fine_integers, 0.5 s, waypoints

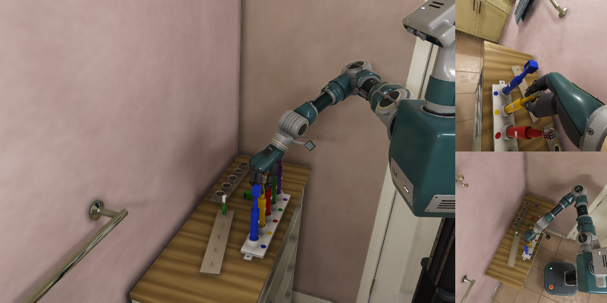R 401 -235 1039, 5 3 -100, 83 56 6, 4, tips 17 39 124, 25 59 125, 6 56 125, -10 43 56, -22 41 51. Base. Camera 489 792 1703, 2 -89 -46, -100 -3 1
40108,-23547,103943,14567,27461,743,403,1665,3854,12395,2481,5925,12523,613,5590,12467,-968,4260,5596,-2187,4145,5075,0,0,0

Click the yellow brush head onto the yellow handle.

40172,-23536,105335,14631,27534,650,1062,1670,3469,12410,2494,6213,12522,605,5868,12468,-977,4281,5591,-2153,4147,5066,-2,-10,2
